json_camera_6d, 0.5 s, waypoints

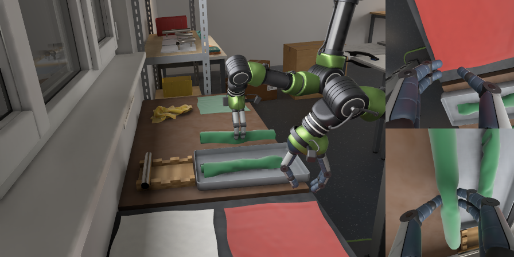R 160 17 1190, 9 97 23, 4 22 -97, 25, tips 0 -21 146, 12 21 147, -12 21 147. L 279 136 840, 7 92 39, -96 -5 29, 28, tips 0 23 145, 12 -22 147, -12 -22 147. Base. Camera 1370, -7 -92 -39
{"right": {"position": [0.160, 0.017, 1.190], "rotation": [0.995, -0.093, 0.024, 0.044, 0.224, -0.974], "gripper": 0.025, "thumb": [0.000, -0.021, 0.146], "index": [0.012, 0.021, 0.147], "middle": [-0.012, 0.021, 0.147]}, "left": {"position": [0.279, 0.136, 0.840], "rotation": [-0.281, 0.391, -0.877, -0.957, -0.047, 0.286], "gripper": 0.028, "thumb": [0.000, 0.023, 0.145], "index": [0.012, -0.022, 0.147], "middle": [-0.012, -0.022, 0.147]}, "base": [0.000, 0.000, 0.000]}

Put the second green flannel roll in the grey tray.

{"right": {"position": [0.159, 0.016, 1.189], "rotation": [0.995, -0.095, 0.037, 0.058, 0.222, -0.973], "gripper": 0.010, "thumb": [0.000, -0.004, 0.140], "index": [0.012, 0.008, 0.143], "middle": [-0.012, 0.007, 0.143]}, "left": {"position": [0.279, 0.135, 0.840], "rotation": [-0.292, 0.388, -0.874, -0.954, -0.058, 0.293], "gripper": 0.028, "thumb": [0.000, 0.023, 0.146], "index": [0.012, -0.022, 0.147], "middle": [-0.012, -0.022, 0.147]}, "base": [0.001, 0.036, 0.000]}
